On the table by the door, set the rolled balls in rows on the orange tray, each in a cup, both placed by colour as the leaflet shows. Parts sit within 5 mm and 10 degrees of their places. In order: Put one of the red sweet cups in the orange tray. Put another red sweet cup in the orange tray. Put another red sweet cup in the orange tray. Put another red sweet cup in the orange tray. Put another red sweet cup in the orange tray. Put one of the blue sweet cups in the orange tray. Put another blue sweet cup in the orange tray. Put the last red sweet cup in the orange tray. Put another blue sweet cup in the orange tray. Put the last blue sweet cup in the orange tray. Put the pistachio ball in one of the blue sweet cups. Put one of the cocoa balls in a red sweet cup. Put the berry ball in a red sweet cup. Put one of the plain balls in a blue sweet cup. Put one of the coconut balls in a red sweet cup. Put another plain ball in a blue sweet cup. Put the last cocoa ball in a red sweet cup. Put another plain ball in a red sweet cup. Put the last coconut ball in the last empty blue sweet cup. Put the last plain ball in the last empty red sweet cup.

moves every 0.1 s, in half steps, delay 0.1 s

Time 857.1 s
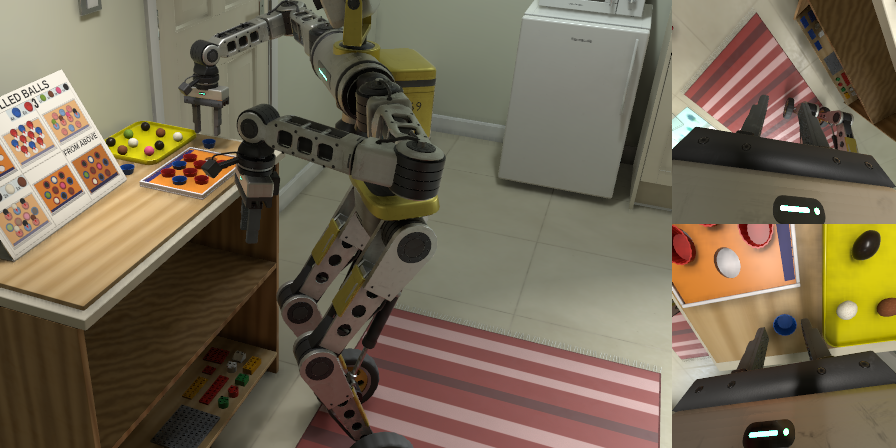C528 R418697744500600497405501530047e472627791 L465674565491600497470500595042e537626540

R500510502
hold
hold
hold
R500516498
R500528498
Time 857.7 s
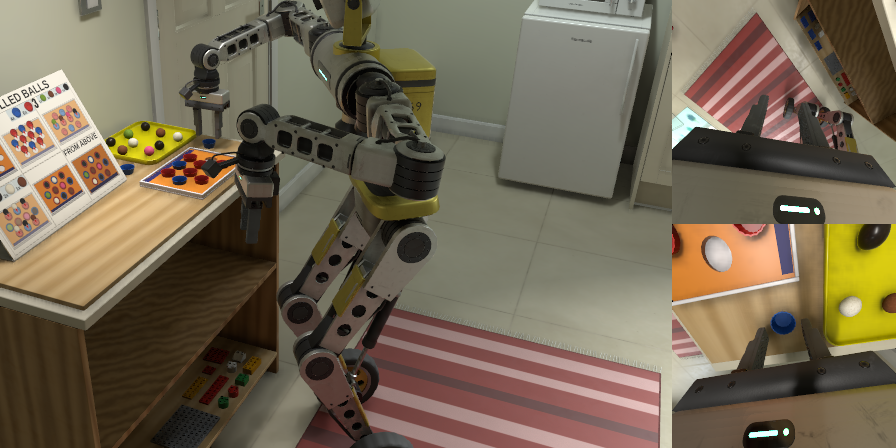C528 R418699744500600499405500530047e472628791 L465674565491600497470500595042e537626540

R500524500
R500512500
R500504500
hold
R500500500500500500485
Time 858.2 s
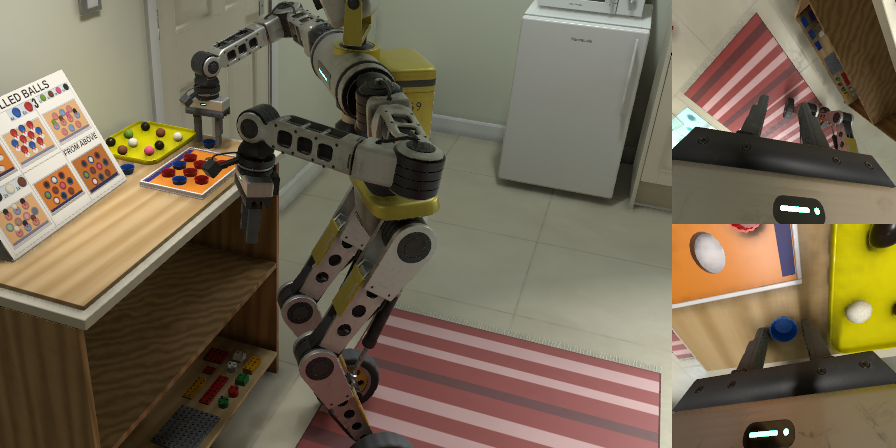C528 R418703744500600499405500530047e470628790 L465674565491600497470500595042e537626540

hold
hold
hold
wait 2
R500488500
R500474498500498500500
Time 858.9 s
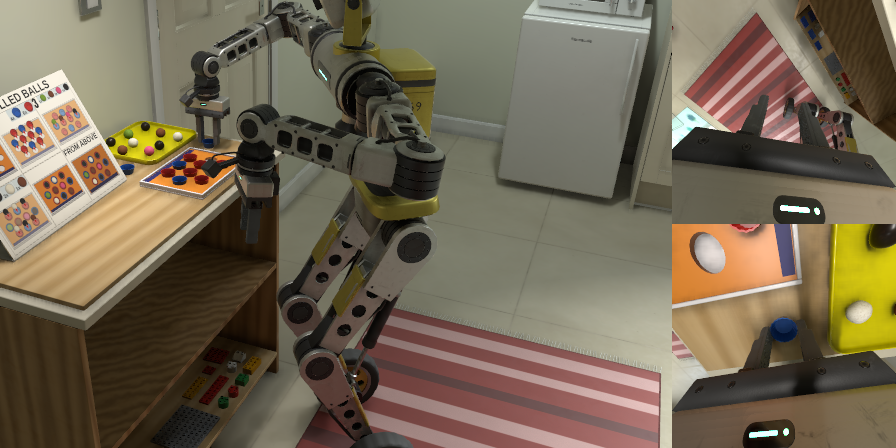C528 R418703744500600499405500530035e470628790 L465674565491600497470500595042e537626540

R502460486
R507452469500498500500
R510460445502496500500
R516478426
R517494418500496498500
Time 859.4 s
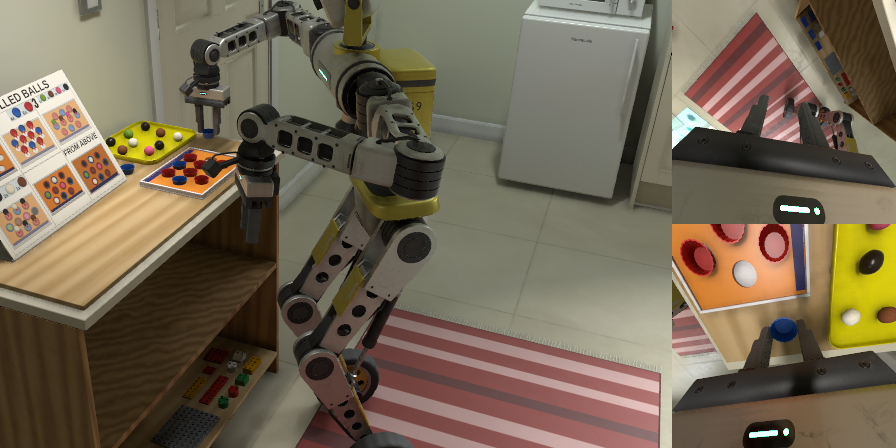C528 R420693735499600500404499528035e468628789 L465674565491600497470500595042e537626540

R517508418e442500470
R513524434498498500500e450502469
R509536455498496500500
R505536475
R501530494
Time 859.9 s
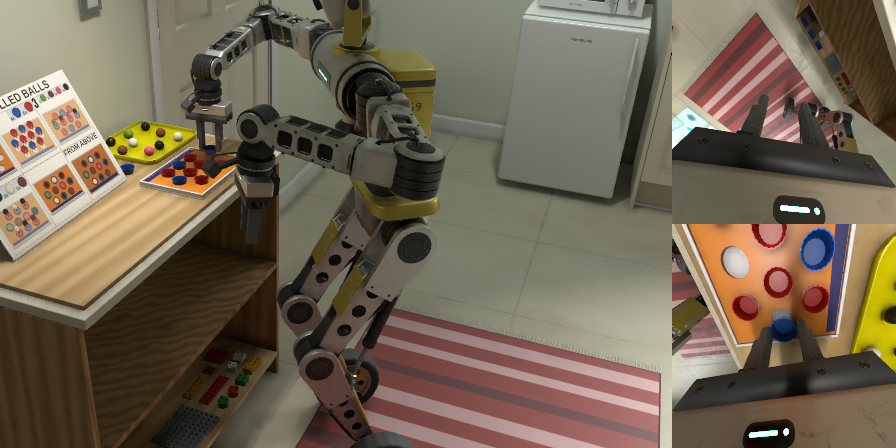C528 R424698718500600500403501525035e455629782 L465674565491600497470500595042e537626540

R500522500
R500514500
R500506500
R500502500
hold
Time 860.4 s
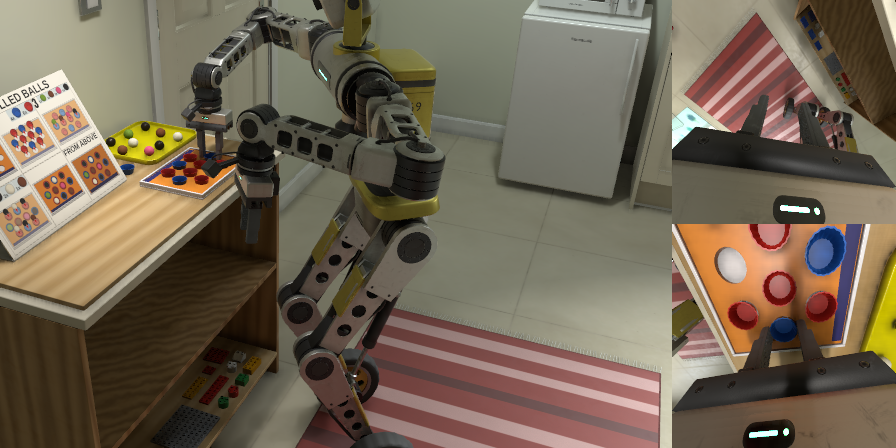C528 R424702717500600499403500525035e454630781 L465674565491600497470500595042e537626540

hold
R500500500500500500510
R500500500500500500508
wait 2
R500498500
R500484500500502502500
